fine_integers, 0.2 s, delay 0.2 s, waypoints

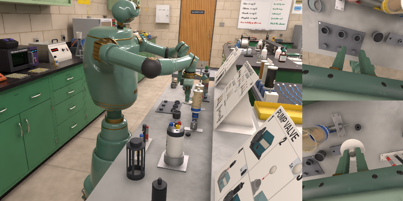R 487 -115 213, 0 0 -100, 1 -100 0, 16. L 397 215 235, 0 0 -100, 1 -100 0, 31. Base. Camera 602 -1402 645, -23 92 -33, 97 25 3
48726,-11505,21288,31408,189,-17,1592,39665,21494,23473,-31378,-223,56,3133,0,0,0

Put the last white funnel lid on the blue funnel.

52176,-3621,26134,31417,1,1,12,39682,21518,23455,-31359,-61,39,3133,-2,50,1
